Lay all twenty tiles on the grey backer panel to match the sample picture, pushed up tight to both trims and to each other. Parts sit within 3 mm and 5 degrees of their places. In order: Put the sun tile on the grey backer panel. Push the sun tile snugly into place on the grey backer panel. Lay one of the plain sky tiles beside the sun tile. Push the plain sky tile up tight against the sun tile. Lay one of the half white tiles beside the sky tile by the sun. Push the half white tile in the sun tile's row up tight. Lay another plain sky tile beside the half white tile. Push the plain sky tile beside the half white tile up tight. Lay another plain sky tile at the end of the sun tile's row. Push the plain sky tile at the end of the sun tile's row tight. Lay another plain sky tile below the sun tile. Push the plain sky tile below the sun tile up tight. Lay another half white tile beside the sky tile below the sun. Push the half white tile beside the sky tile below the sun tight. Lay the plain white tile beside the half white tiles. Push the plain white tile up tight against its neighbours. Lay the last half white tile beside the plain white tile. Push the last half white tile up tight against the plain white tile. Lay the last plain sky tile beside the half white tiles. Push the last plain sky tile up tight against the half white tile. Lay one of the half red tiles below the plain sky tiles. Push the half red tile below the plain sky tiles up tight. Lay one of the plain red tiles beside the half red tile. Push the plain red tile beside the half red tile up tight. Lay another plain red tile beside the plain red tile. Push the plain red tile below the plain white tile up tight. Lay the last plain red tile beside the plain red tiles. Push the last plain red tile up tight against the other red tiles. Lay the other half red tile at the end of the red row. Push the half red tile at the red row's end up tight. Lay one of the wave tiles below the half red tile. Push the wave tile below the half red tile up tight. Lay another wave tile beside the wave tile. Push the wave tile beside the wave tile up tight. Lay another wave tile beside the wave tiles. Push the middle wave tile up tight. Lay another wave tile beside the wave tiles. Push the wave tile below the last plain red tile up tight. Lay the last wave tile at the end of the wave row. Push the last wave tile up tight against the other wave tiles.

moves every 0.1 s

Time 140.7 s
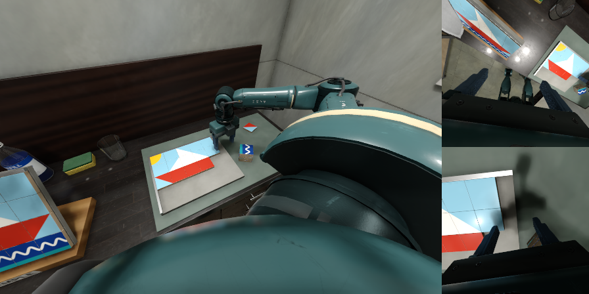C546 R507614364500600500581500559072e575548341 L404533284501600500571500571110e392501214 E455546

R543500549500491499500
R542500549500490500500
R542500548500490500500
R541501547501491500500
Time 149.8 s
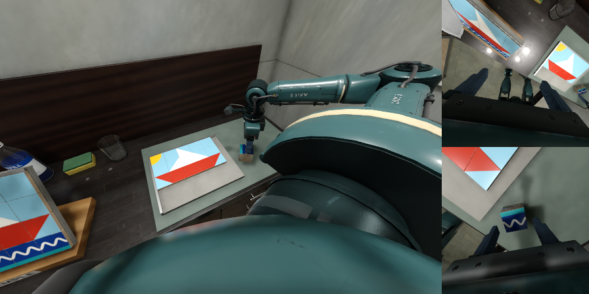C546 R527606353500600500510500599072e595535326 L404533284501600500571500571110e392501214 E455546

R500500500
hold
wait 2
R500506500
R500511499
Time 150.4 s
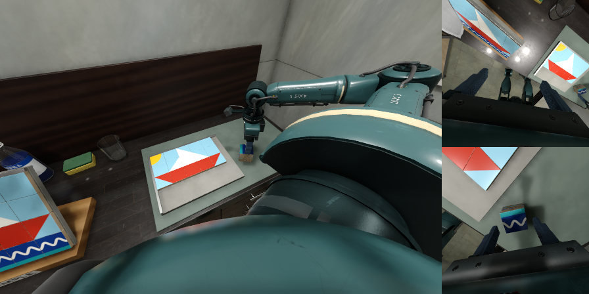C546 R527607352500600500510500599072e595535326 L404533284501600500571500571110e392501214 E455546

R500512499
R500511500
R500510500
R500508500
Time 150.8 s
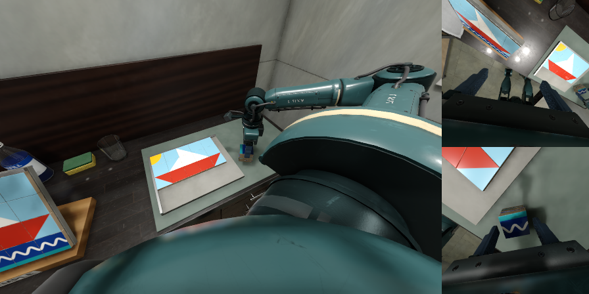C546 R527612352500600500510500599072e594536327 L404533284501600500571500571110e392501214 E455546

R500505500
hold
R500501500
R500501500500500500473
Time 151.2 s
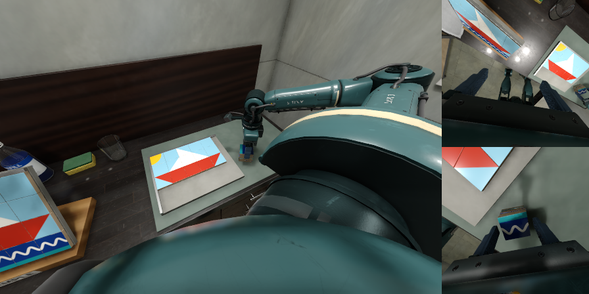C546 R527613352500600500510500599072e594536327 L404533284501600500571500571110e392501214 E455546

hold
hold
hold
hold
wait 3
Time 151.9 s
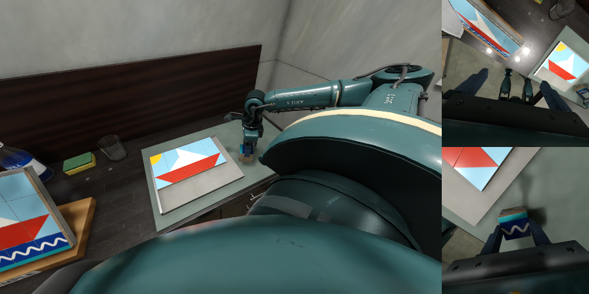C546 R527613352500600500510500599054e594536327 L404533284501600500571500571110e392501214 E455546

R500495500
R499491500500499500500
R495491497500495500500
R489494493500490500500
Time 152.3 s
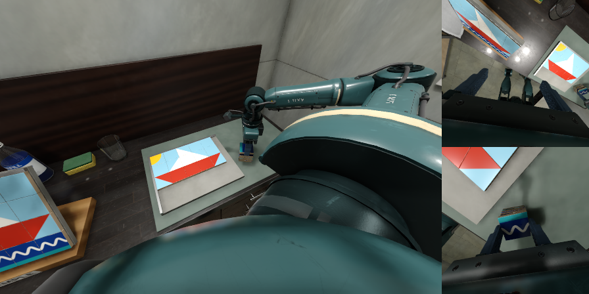C546 R526610352500600500507500600054e594536327 L404533284501600500571500571110e392501214 E455546

R478497487500481500500
R468499481500473500500
R462500476500467500500
R459500474500462500500
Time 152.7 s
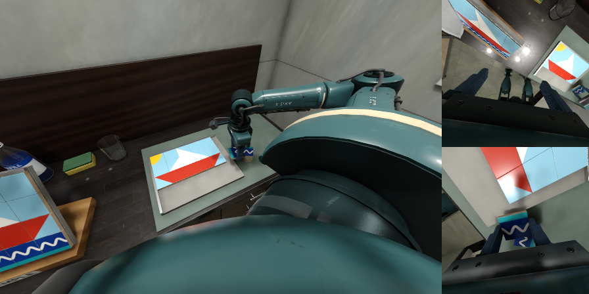C546 R514609344500600500468500595054e587542334 L404533284500600500571500571110e392501214 E455546

R457500473500461500500e463519524
R457500472500462500500e458517523
R457500472500461500500e454517521
R457500473500462500500
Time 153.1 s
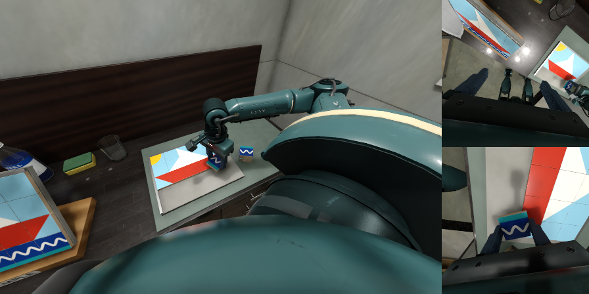C546 R495610331500600500420500560054e569550344 L404533284500600500571500571110e392501214 E455546

R456500473500461500500
R457499473500461500500
R457500471500461500500
R458501472500463500500
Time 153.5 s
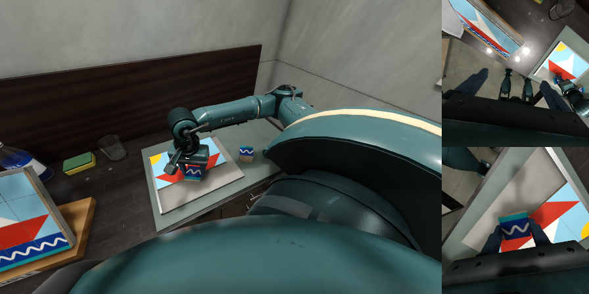C546 R476609319500600500400500503054e544556349 L404533284500600500571500571110e392501214 E455546

R462504475500465500500
R466507478500469500500
R475510485500478500500
R485511491500486500500
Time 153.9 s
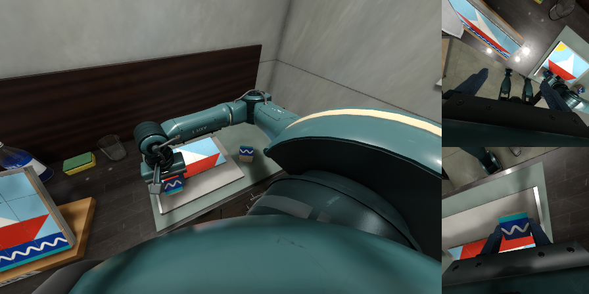C546 R462612310500600500408500462054e526559347 L404533284500600500571500571110e393501214 E455546

R494508496
hold
R500500499500500500500
hold
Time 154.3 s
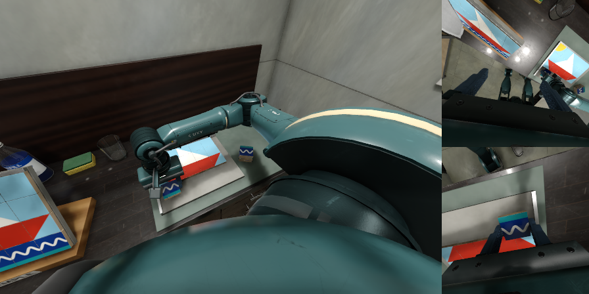C546 R460615308500600500411500454054e524560347 L404533284500600500571500571110e392501214 E455546

R500499500
hold
hold
hold
R500504500
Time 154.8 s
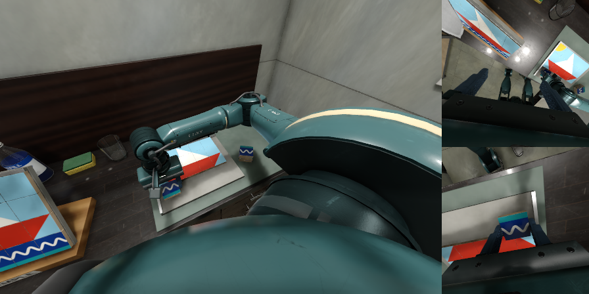C546 R460614308500600500411500454054e524560347 L404533284501600500571500571110e392501214 E455546

R500508500
R500510500
R500510501
R499508502
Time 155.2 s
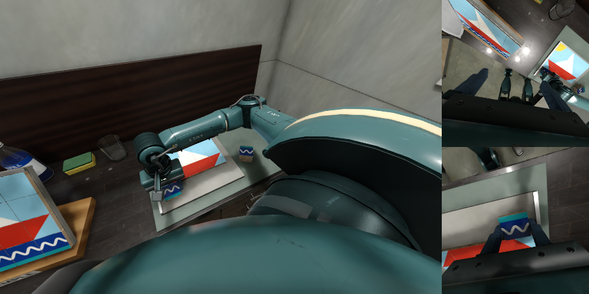C546 R460619309500600500411500454054e524562346 L404533284501600500571500571110e392501214 E455546

R499505502
R499502502
R499501502500500500510
R499501502500500500507
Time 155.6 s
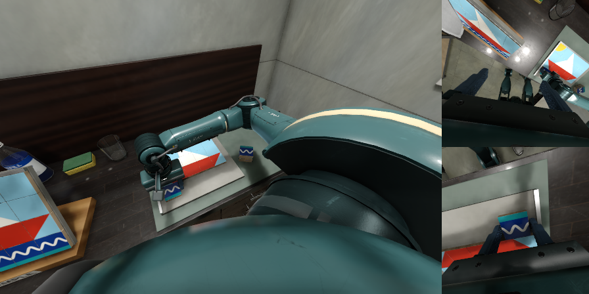C546 R459620310500600500411500454059e524562346 L404533284501600500571500571110e392501214 E455546

hold
hold
R501499499499500501500
R500497499497500506500
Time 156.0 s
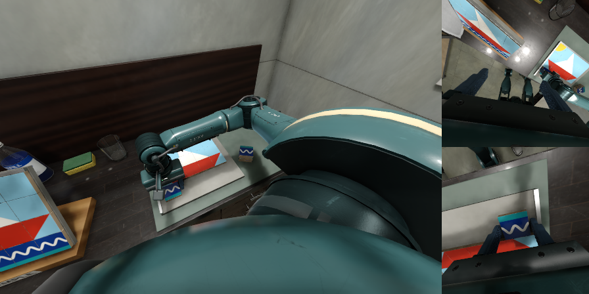C546 R459620309498600499411498454061e525562346 L404533284501600500571500571110e393501214 E455546

R499495500495500511500
R498495500494500512500
R496497499495500510500
R492498498
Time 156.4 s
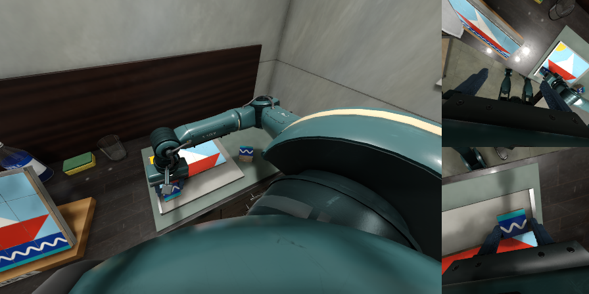C546 R458618309483598491413481455061e534563347 L404533284501600500571500571110e392501214 E455546

R490499496
R491500496
R495501498
R498500499
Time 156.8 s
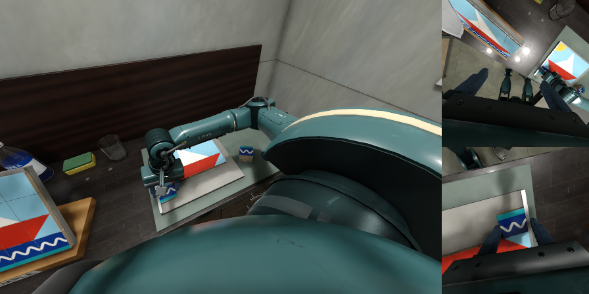C546 R455618308483598491413481455062e531563347 L404533284501600500571500571110e392501214 E455546

R499500500
hold
hold
R501496501
R504492502500500500511
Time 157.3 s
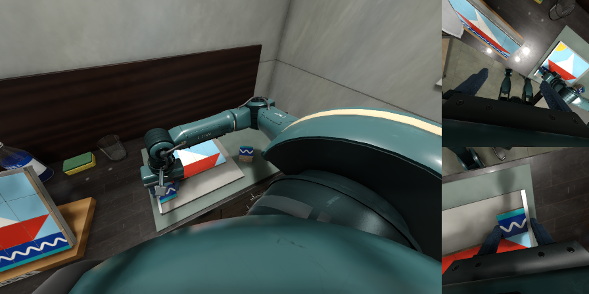C546 R455618308483598491413481455062e531563347 L404533284501600500571500571110e392501214 E455546

R508489505500504499500
R512488508499510498500
R523486514498519496500
R534484520499528493500
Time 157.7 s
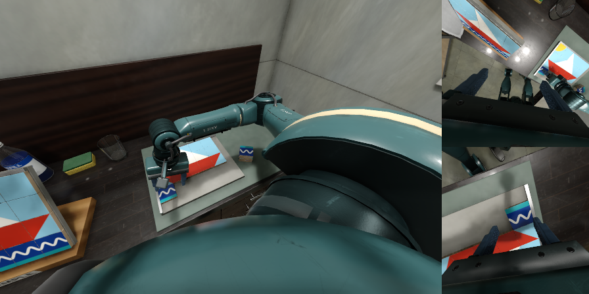C546 R459613311484598492408482465073e537560348 L404533284501600500571500571110e393501214 E455546

R541487525499534491500
R545493527500537491500
R546497528501538492500
R546500528501539493500e542484494
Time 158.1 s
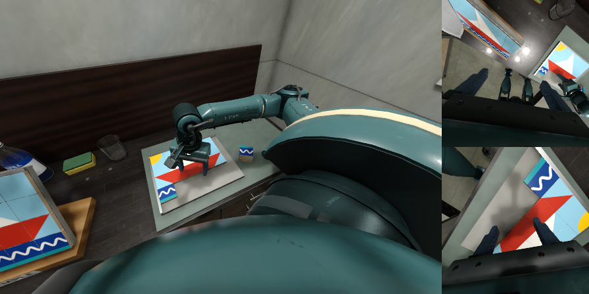C546 R480608324496600498403496524073e554555348 L404533284501600500571500571110e392501214 E455546

R546500528501540496500
R546500527501539498500
R545501526500538499500
R544500527500538500500
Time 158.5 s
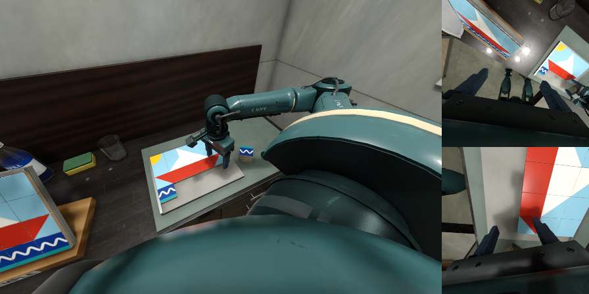C546 R500608336500600500434500575073e575547341 L404533284501600500571500571110e392501214 E455546

R545500528500539500500
R544500526500538500500
R540500524500535500500
R535500522500531500500
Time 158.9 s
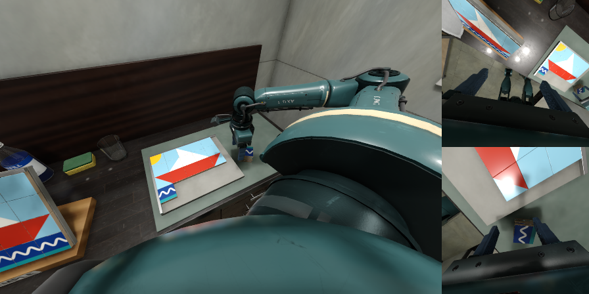C546 R517608346500600500481500598073e591538331 L404533284501600500571500571110e392501214 E455546

R526500516500522500500
R516500509500513500500
R507500504500506500500
hold
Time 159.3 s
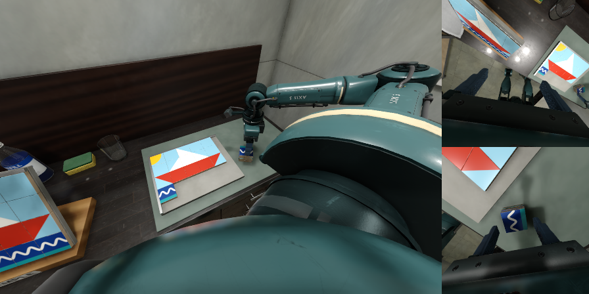C546 R527608353500600500511500599073e595535326 L404533284501600500571500571110e392501214 E455546

hold
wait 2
R500500500500495500500
R500500501500490500500
R500500501500481500500
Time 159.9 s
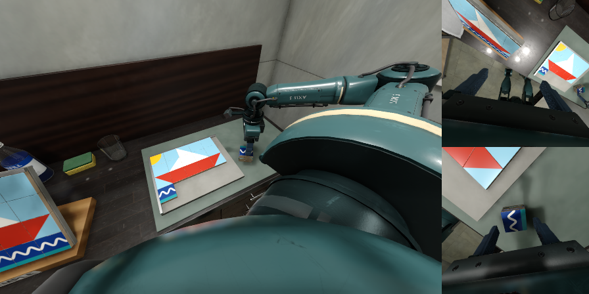C546 R527608353500600500505500600073e595535326 L404533284501600500571500571110e392501214 E455546

R500500500500472499500
R500500499500466499500
R500500499500462500500
R500500500500461500500
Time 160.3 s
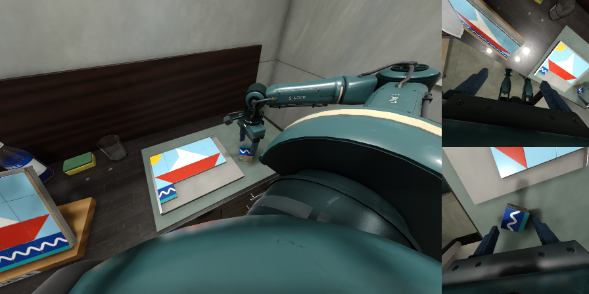C546 R527608353500600500455500589073e595535326 L404533284501600500571500571110e392501214 E455546

R500500500500461499500
R500502500500461499500
R500503499500461500500
R500503500500464500500
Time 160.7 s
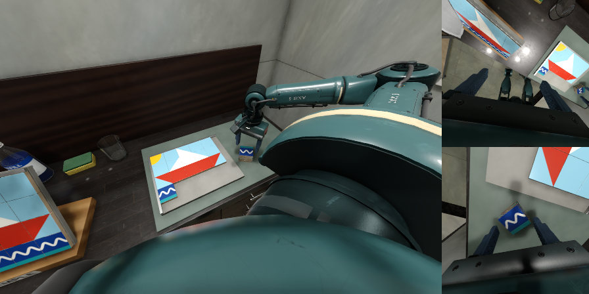C546 R527609352500600500412500548073e595535326 L404533284501600500571500571110e392501214 E455546

R501503500500469499500
R500504500500477499500
R500504500500487500500
R500507500500494500500
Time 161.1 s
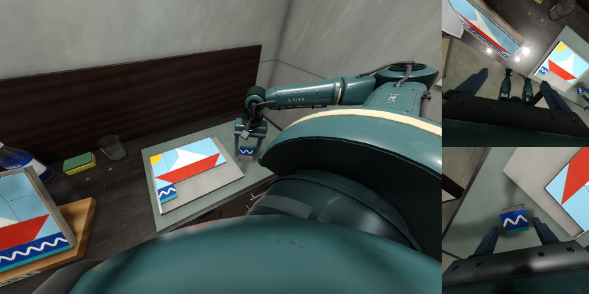C546 R527610352500600500401500516073e595535327 L404533284501600500571500571110e392501214 E455546

R501510500
R500511500
R500510500
R500506500
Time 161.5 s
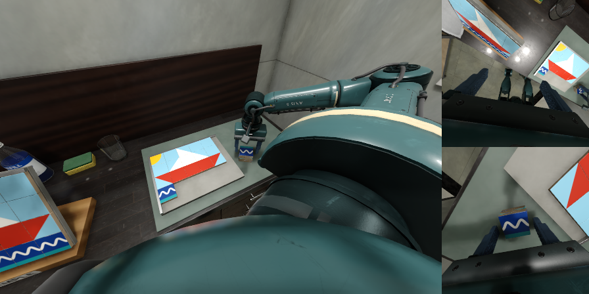C546 R527615352500600500401500513073e594536328 L404533284501600500571500571110e392501214 E455546

R500503500500500500473
hold
hold
hold
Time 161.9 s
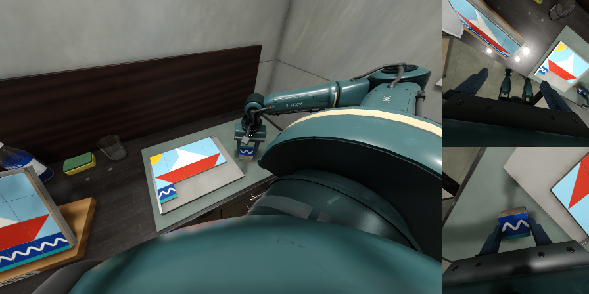C546 R527616352500600500401500513055e594536328 L404533284501600500571500571110e392501214 E455546

hold
hold
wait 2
R500495500
R499491500500501500500
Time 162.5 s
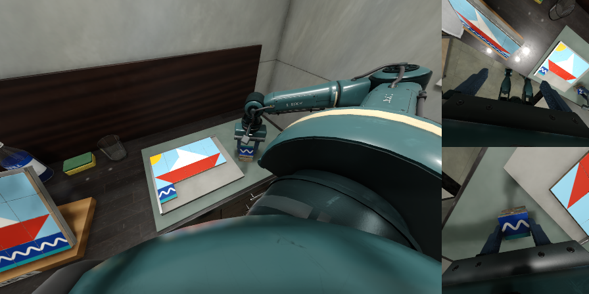C546 R527614352500600500401500513054e594536328 L404533284501600500571500571110e392501214 E455546

R497491499500504500500
R493494496500508500500
R486497491500516500500
R481499487500524501500
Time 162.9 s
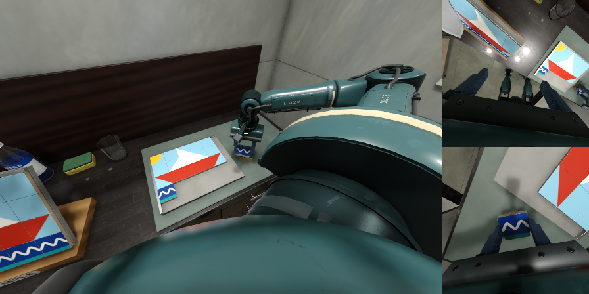C546 R523612350501600500405500532054e593537329 L404533284501600500571500571110e392501214 E455546

R476500484500531501500
R473500482500535501500
R472500482500536501500
R472500481500537501500e478513516
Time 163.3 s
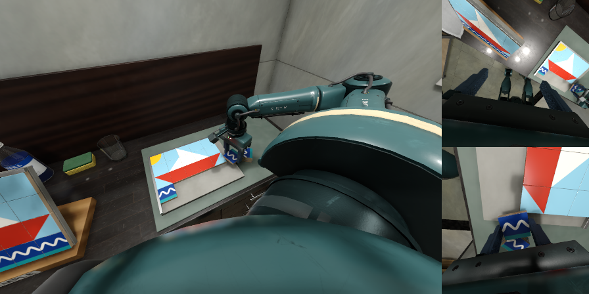C546 R511612341500600500434500575054e586543335 L404533284500600500571500571110e392501214 E455546

R472500481500537500500e477513516
R472499481500537501500e474512515
R472500481500537501500
R472500482500537501500
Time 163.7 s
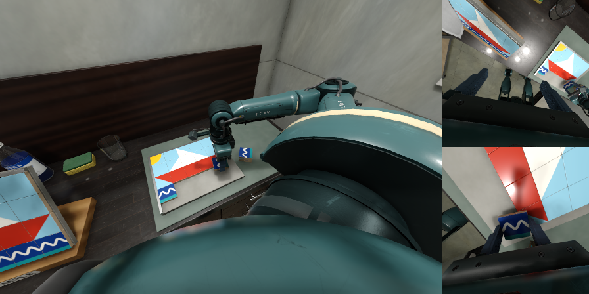C546 R499612333500600500484500599054e575548341 L404533284500600500571500571110e392501214 E455546

R472500481500537501500
R472500481500537501500
R471500481500537501500
R472500481500537500500
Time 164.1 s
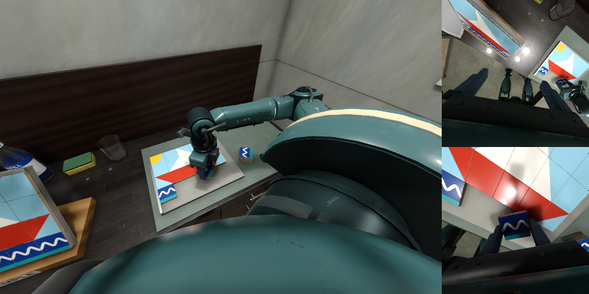C546 R487612325500600500539500592054e560556346 L404533284500600500571500571110e392501214 E455546

R473499481499537500500
R473500481500536501500
R475501483500533501500
R479502486500528501500
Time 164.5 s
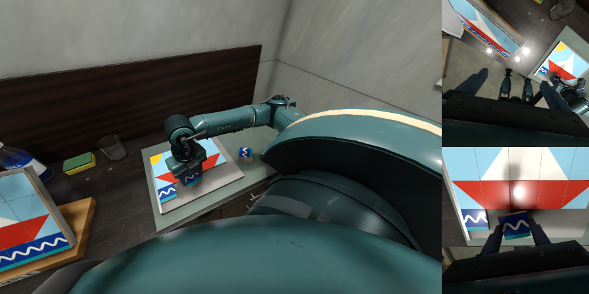C546 R475612317500600500580500561054e545563347 L404533284500600500571500571110e392501214 E455546

R485505490500520500500
R491507494500513500500
R496505497
hold
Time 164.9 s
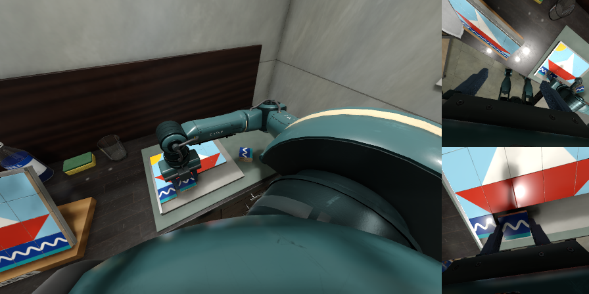C546 R472614314500600500588500547054e539566346 L404533284501600500571500571110e392501214 E455546

R500500500500500500500
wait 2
R500504500
R500509501500499500500
R500510501
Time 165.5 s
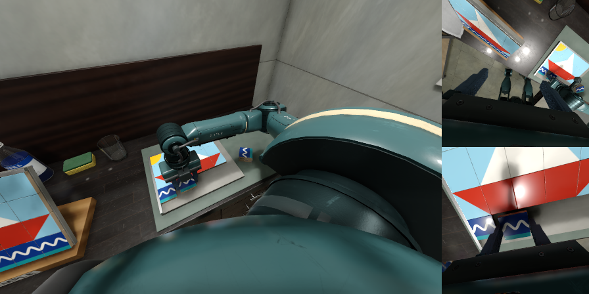C546 R472616315500600500588500547054e540567346 L404533284501600500571500571110e392501214 E455546

R500509501
R499507502
R499505502
R499503502
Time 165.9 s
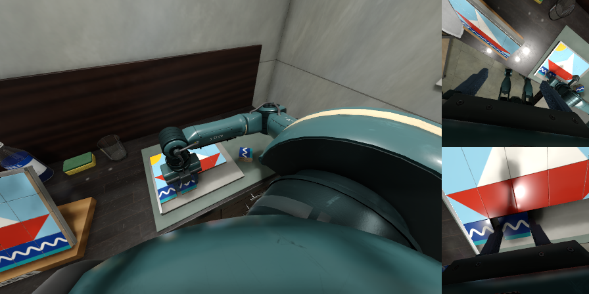C546 R472620315500600500588500547054e540568345 L404533284501600500571500571110e392501214 E455546

R498502502500500500510
R498501503500500500507
R499501502
hold
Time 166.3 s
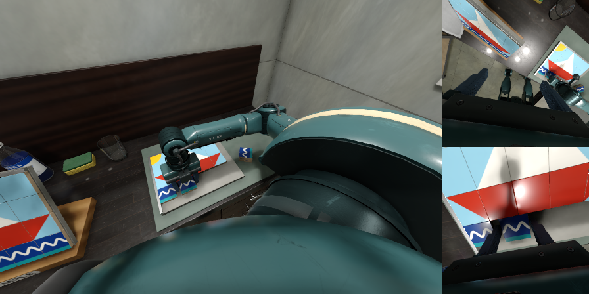C546 R471620316500600500588500547061e540568345 L404533284501600500571500571110e392501214 E455546

R500500500500500501500
R500497500497501506500
R499495500494501511500
R498495499494500512500e524493500
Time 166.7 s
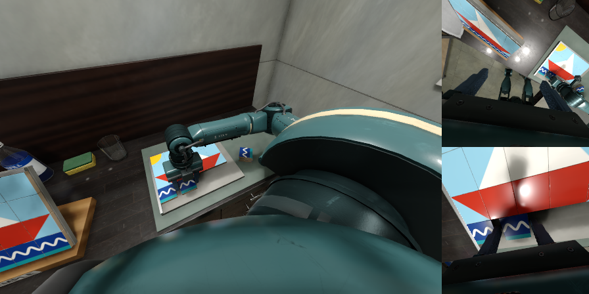C546 R471619316492600495588510546061e545567345 L404533284501600500571500571110e392501214 E455546

R496496498496500510500
R492498498497500506500
R490500497
R491500497500500500500
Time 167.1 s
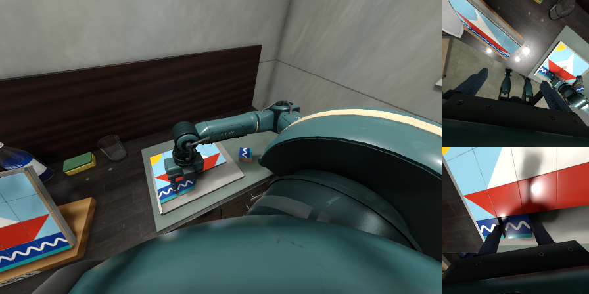C546 R469618315482598490587520545062e548567345 L404533284501600500571500571110e392501214 E455546

R494500498
hold
R499500500
hold
hold
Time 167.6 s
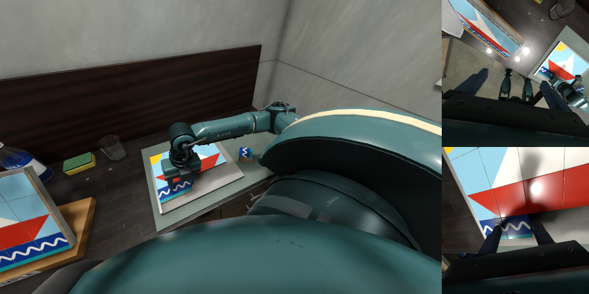C546 R466618314483598491587520545062e546567345 L404533284501600500571500571110e392501214 E455546

R501496501
R503492502500500500511
R504492502501499499500
R506494503501498499500
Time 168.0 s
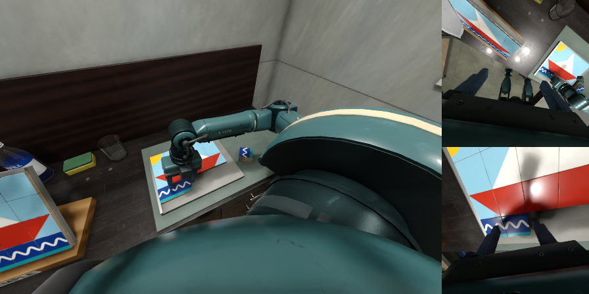C546 R467616315483598491587519546072e547566346 L404533284501600500571500571110e392501214 E455546

R513494508502495497500
R523492515504491495500
R534491521505486494500
R544492527506481493500
